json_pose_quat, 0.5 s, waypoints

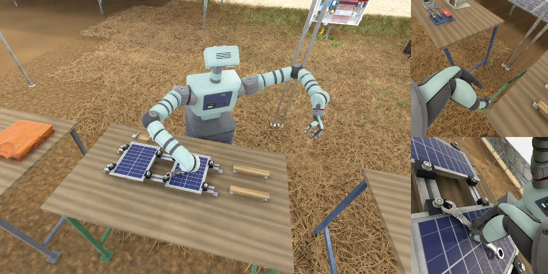R 468 -319 75, 0 -4 -100, -100 1 0, 9, tips 13 27 105, 17 49 106, 3 49 105. L 521 398 191, 13 -72 -68, -67 -57 47, 15, tips 13 -20 104, 13 -59 105, 5 -37 62. Base. Camera 1123 -430 966, -68 24 -70, 31 95 3
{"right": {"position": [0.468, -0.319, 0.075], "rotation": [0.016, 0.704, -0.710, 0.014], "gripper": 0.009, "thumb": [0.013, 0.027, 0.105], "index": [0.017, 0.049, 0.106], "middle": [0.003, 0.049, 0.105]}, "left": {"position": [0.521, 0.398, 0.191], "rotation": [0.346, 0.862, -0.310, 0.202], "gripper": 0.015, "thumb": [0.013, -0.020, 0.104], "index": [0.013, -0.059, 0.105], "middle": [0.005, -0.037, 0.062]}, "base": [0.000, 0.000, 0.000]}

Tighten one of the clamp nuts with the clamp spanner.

{"right": {"position": [0.466, -0.314, 0.081], "gripper": 0.000, "thumb": [0.013, 0.035, 0.102], "index": [0.018, 0.044, 0.104], "middle": [0.004, 0.046, 0.105]}, "left": {"position": [0.521, 0.397, 0.191], "middle": [0.005, -0.037, 0.061]}}
